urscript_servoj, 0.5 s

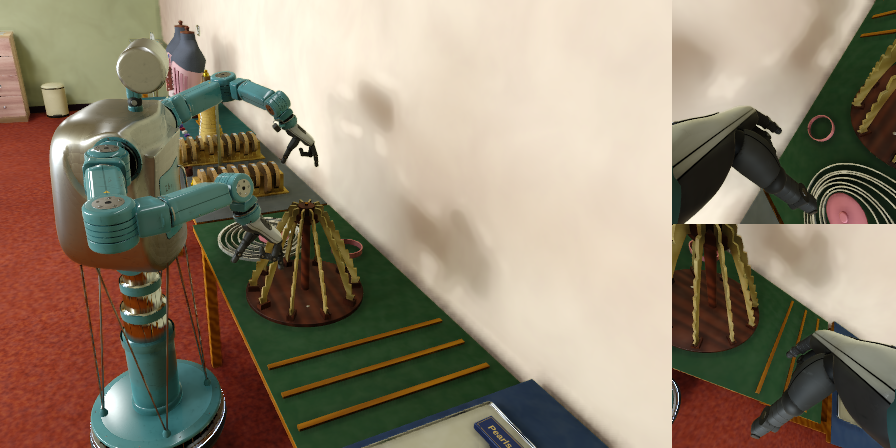R joints 92 75 -87 125 -104 72 -136, 411 -295 300, -26 1 -97, 95 16 -25, 72, tips 15 -12 123, 15 106 124, 6 43 74. L joints 118 61 -109 112 71 -75 59, 500 312 355, -13 9 -99, -98 -13 12, 72, tips 15 12 123, 16 -105 123, 6 -43 75. Torso joints 339. Base. Camera 537 -1404 950, 5 90 -44, 100 -4 4
servoj([1.6080, 1.3056, -1.5161, 2.1791, -1.8167, 1.2506, -2.3765]) # right
rq_move(64) # right
set_thumb([0.015, -0.012, 0.123]) # right
set_index([0.015, 0.106, 0.124]) # right
set_middle([0.006, 0.043, 0.074]) # right
servoj([2.0578, 1.0564, -1.9026, 1.9582, 1.2436, -1.3128, 1.0362]) # left
rq_move(64) # left
set_thumb([0.015, 0.012, 0.123]) # left
set_index([0.016, -0.105, 0.123]) # left
set_middle([0.006, -0.043, 0.075]) # left
set_torso([0.339])
set_base([0.000, 0.000, 0.0000])

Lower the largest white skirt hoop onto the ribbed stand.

servoj([1.6073, 1.3067, -1.5163, 2.1765, -1.8153, 1.2489, -2.3800]) # right
rq_move(63) # right
set_middle([0.006, 0.044, 0.075]) # right
servoj([2.0576, 1.0533, -1.9025, 1.9572, 1.2439, -1.3137, 1.0377]) # left
set_thumb([0.016, 0.012, 0.123]) # left
set_index([0.016, -0.105, 0.124]) # left
set_base([-0.049, 0.125, -0.0161])
